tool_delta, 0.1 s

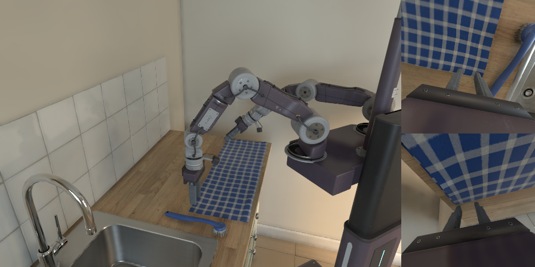R 143 712 1465, -65 73 21, -32 0 -95, 37. L -30 709 919, 1 100 0, -32 0 -95, 36. Camera 744, -1 43 90, 100 1 0

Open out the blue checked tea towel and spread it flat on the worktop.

R508500512500499500500 L500500502500500500500
